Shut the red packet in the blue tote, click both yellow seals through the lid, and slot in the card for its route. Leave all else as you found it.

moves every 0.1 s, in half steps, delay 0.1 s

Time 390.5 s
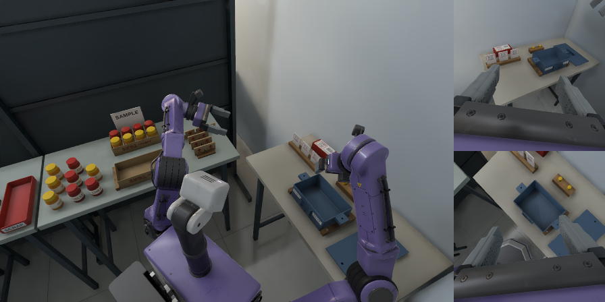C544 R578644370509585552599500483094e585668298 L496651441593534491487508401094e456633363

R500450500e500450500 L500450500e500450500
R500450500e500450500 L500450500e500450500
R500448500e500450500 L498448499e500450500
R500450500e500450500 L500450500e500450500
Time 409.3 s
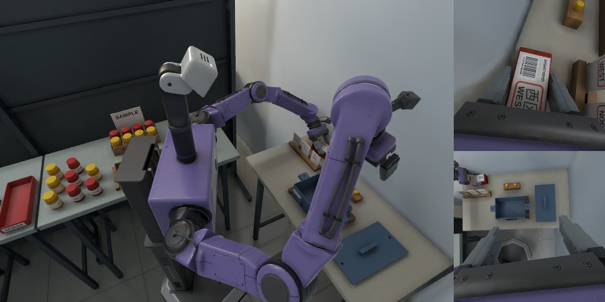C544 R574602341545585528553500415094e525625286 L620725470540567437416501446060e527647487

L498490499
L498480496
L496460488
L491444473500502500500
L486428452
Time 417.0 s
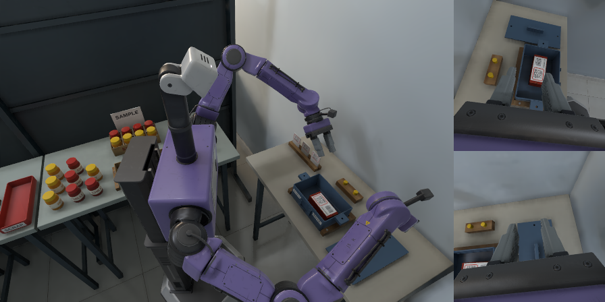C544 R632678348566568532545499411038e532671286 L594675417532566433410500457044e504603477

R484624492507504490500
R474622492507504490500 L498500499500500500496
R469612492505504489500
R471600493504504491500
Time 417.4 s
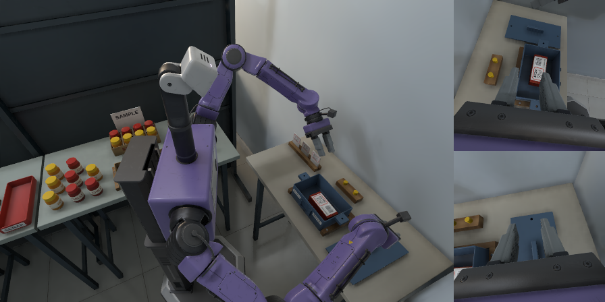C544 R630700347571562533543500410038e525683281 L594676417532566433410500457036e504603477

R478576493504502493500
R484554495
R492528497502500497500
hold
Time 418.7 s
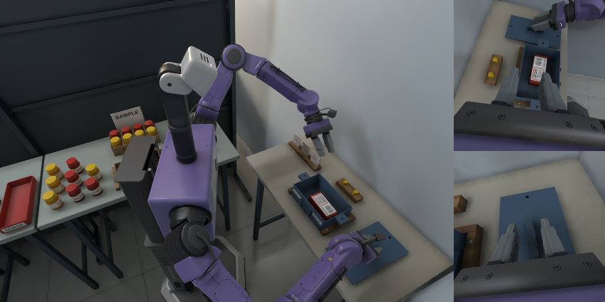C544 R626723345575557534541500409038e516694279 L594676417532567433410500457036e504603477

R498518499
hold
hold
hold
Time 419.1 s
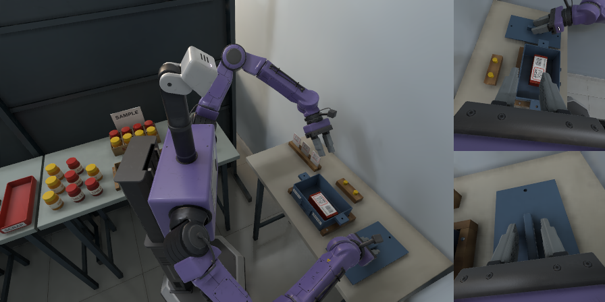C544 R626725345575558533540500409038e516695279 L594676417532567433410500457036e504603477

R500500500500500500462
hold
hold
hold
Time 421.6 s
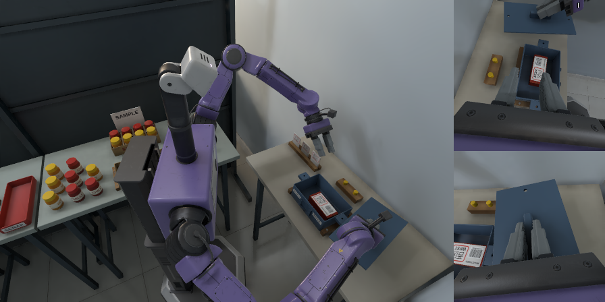C544 R620699354564558551563500422014e520684276 L594676417532567433410500457036e504603477

R466498552500456500500
R464500551500456500500
R464500551500456500500
R463500552500456500500
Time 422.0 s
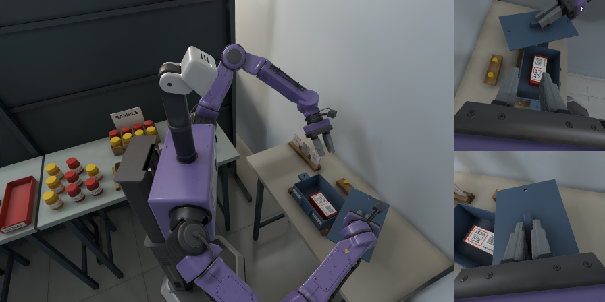C544 R615699364548558566581500442014e522684278 L594676417532567433410500457036e504603477

R464498551500456500500
R463498550500456500500
R464498548500456500500
R463498550501456498500
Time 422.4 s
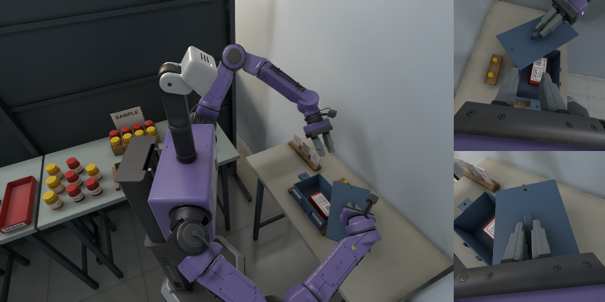C544 R607700374525558578595500469014e527683284 L594676417532567433410500457036e504603477

R464496548501456498500
R462498547500456500500
R463498545500456500500
R463500545500456500500
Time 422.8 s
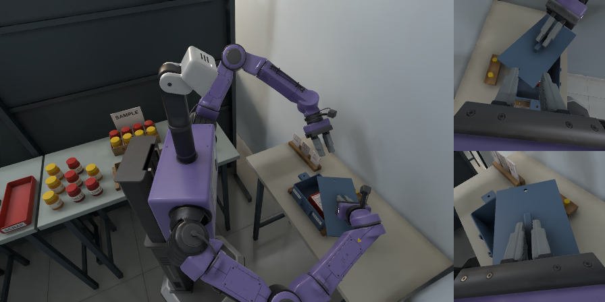C544 R601699382504558582600500496014e532681291 L594676417532567433410500457036e504603477

R463500545500456500500
R463500545500456500500
R464500544500456500500
R468502539500462500500
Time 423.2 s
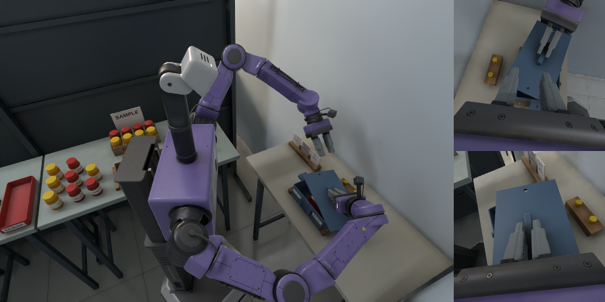C544 R595700389484558580598500519014e535678298 L594676417532567433410500457036e504603477

R473504530500468500500
R481506521500478500500
R490506512501486498500
R494504506
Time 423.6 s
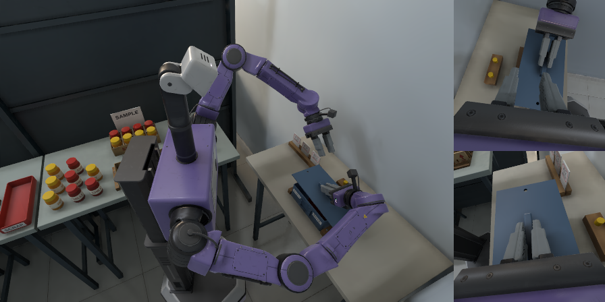C544 R591700395468558575592500540014e539675308 L594676417532567433410500457036e504603477

R497502501500498500500
hold
hold
hold
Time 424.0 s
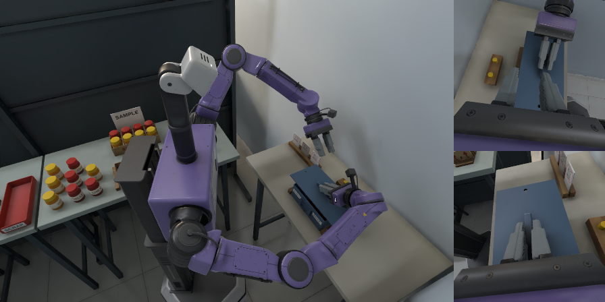C544 R590701396466558574591500542014e539674309 L594676417532567433410500457036e504603477

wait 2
R499502502
R499508502
R499516502
R499520502498502499500
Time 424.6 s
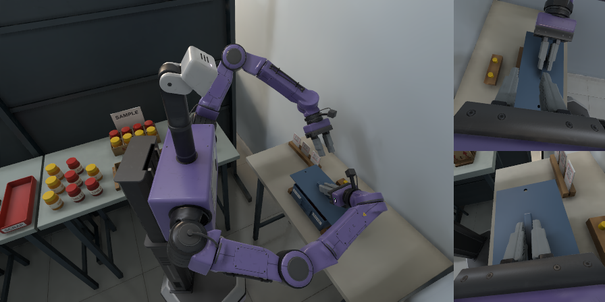C544 R590702396466558574591500542014e539675309 L594676417532567433410500457036e504603477

R497522501
R498522499
R498518499
R500512500
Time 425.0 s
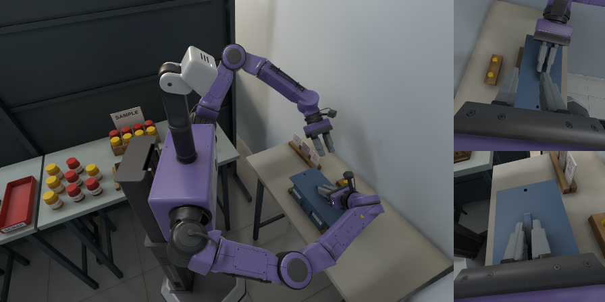C544 R590706396467558574591500541014e538676309 L594676417532567433410500457036e504603477

hold
R500502500
hold
hold
R500502500500500500524
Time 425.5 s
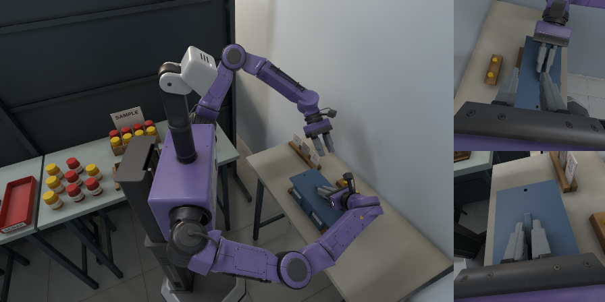C544 R590707397466558574591500541014e538677309 L594676417532566433410500457036e504603477

hold
hold
hold
R500494500
R500486500
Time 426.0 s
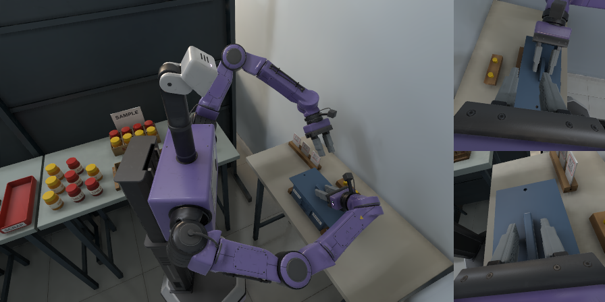C544 R590707397466558574591500541038e538677309 L594676417532567433410500457036e504603477

R501468496498502499500 L506504499500498500500
R504450491498504499500 L515512495500494500500
R510432478496508499500 L530526491498486499500
R515418462494514498500e501470465 L547544483497478498500
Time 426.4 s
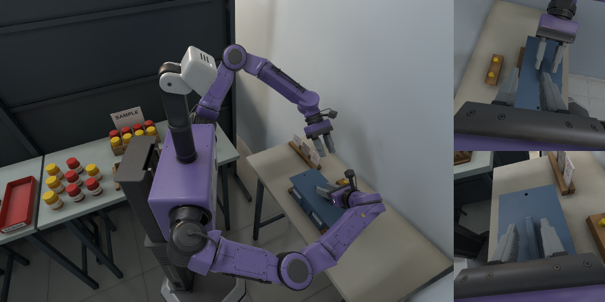C544 R590701396468559574592500540038e538675308 L595677417534566433411500455036e505603477

R523410446491522499500e497466453 L566562476497470498500
R528404432489528498500e492462442 L582574473498464496500
R532406425487530498500e490456446 L591580471498460496500
R533406421487532498500 L593586470496456495500
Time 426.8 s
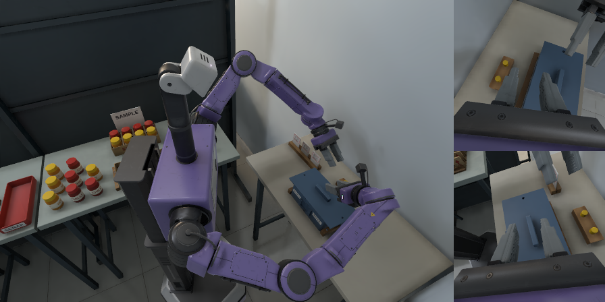C544 R595684384480564574597501525038e538667298 L609689412548565441422500438036e517610472

R533406421485532497500 L592586472496456495500
R533404421485532497500 L592586472496456495500
R530408424487530498500 L589580474496458495500
R527418429489528498500 L580576476498462496500
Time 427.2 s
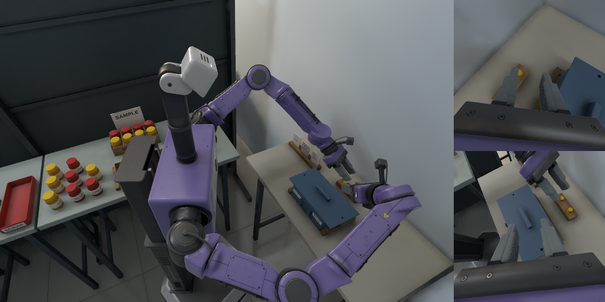C544 R600667371495571571600501505038e536658291 L625704407563562453440500420036e530623466

R523434443491522499500 L565562481498468496500
R516452458492516497500 L548544486498476496500
R509470475494510498500 L529526493498484496500
hold
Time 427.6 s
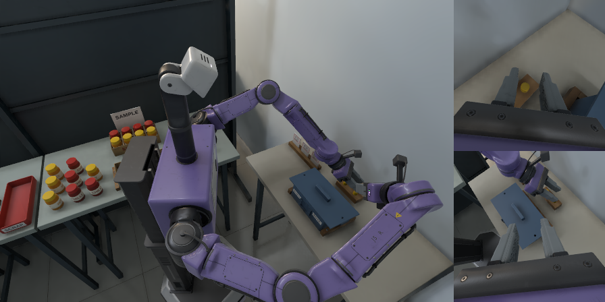C544 R604657362504574567600500494038e534651288 L635713404570561463454500411036e536633460

R501494498 L504502501
L501500498500500500500
hold
L500500500
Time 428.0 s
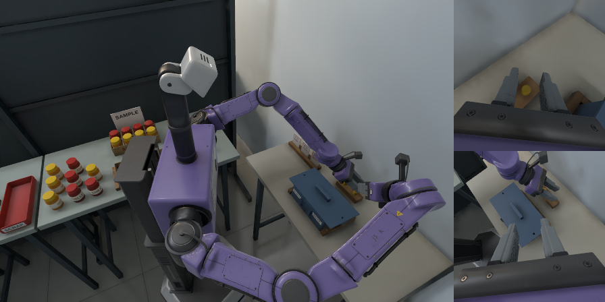C544 R604657361505574567600500493038e534651288 L635714404571560464455500411036e537633459

hold
hold
R499500502
R499502502
hold
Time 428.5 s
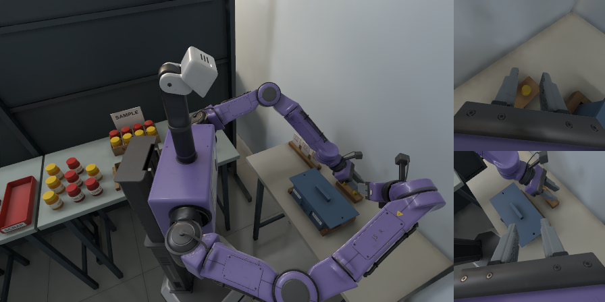C544 R604657362505574567600500493038e534651288 L635714404571560464455500411036e537633459

hold
hold
L500508500
L500516500
L500532500
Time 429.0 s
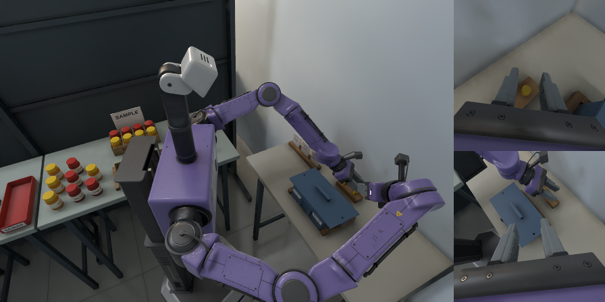C544 R604657362505574567600500493038e534651288 L635715404571560464455500411036e537634460

L501540498
L500542500
L500532500
L500518500
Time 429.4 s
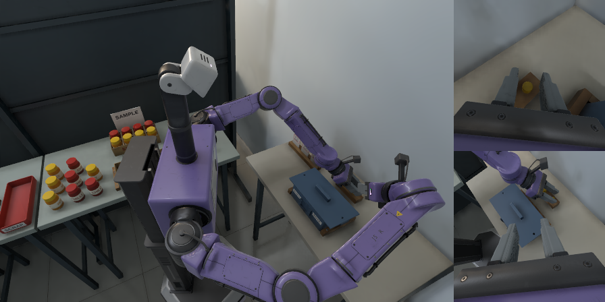C544 R604657362505574567600500493038e534651288 L635720403571560464455500411036e538639461

L500506500500500500500
hold
hold
hold
L500500500500500500464
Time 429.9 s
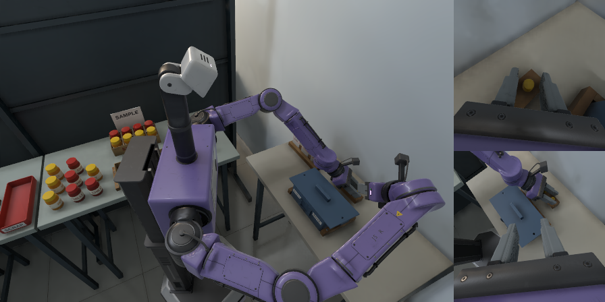C544 R604657362505574567600500493038e534651288 L635723404571561464455500411036e539641461

hold
hold
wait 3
L500494500
L500486500
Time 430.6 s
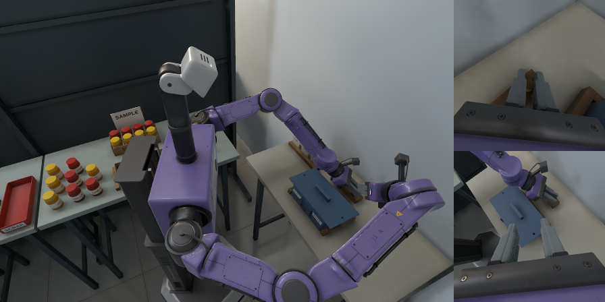C544 R604657362505574567600500493038e534651288 L635723404571561464455500411016e539641461

L498474499
L498464499
L496454495
L492446490502502501500
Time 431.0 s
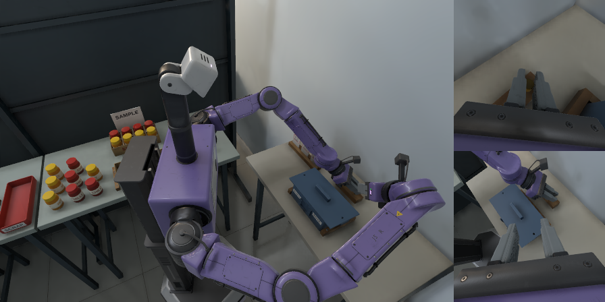C544 R604657362505574567600500493038e534651288 L635718404571560464455500411016e538636460

L480438475500506500500
L467434459500510500500
L451432439500514500500
L440432423500518500500
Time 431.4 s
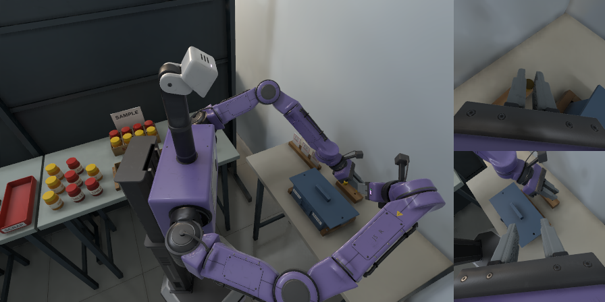C544 R604657362505574567600500493038e534651288 L633709400570560462452500412016e535629458

L429442411500520500500
L425456403500522500500
L421474398500522500500
L421490401500522500500
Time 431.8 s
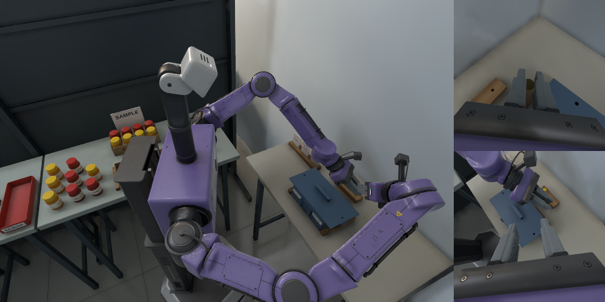C544 R604657362505574567600500493038e534651288 L619698383565560453441500419016e530617453

L428504410499520502500
L439510425499518502500
L458514447500514500500e505506484
L476512470500508500500e507506490
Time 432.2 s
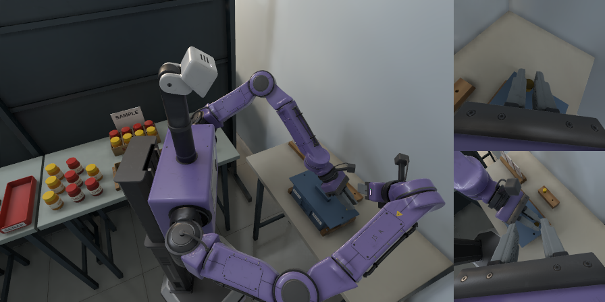C544 R604657362505574567600500493038e534651288 L608698369559561447433500426016e530617451

L489510488
hold
hold
hold
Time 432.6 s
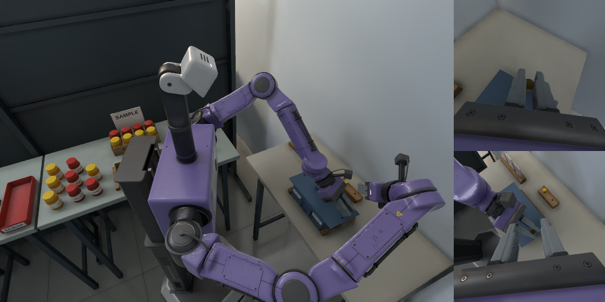C544 R604657362505574567600500493038e534651288 L605700365557561445431500428016e531618450

hold
L500502500
L502508501
L502516501
L502524501
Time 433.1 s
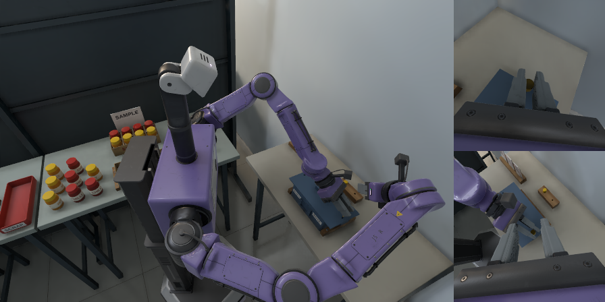C544 R604657362505574567600500493038e534651288 L605701365557561445431500428016e532619450

L500532500500502500500
L500538500
L499540502
L499536502
